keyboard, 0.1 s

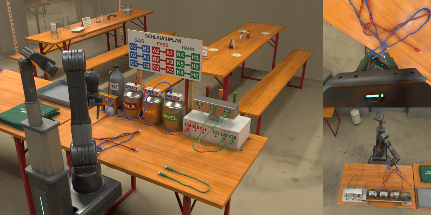R -394 907 1778, -9 99 -11, 99 10 13, 48. Base. Camera 1099, 0 43 90, 100 1 0

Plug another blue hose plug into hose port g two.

> a1 f4 s7 q7 j1 x13
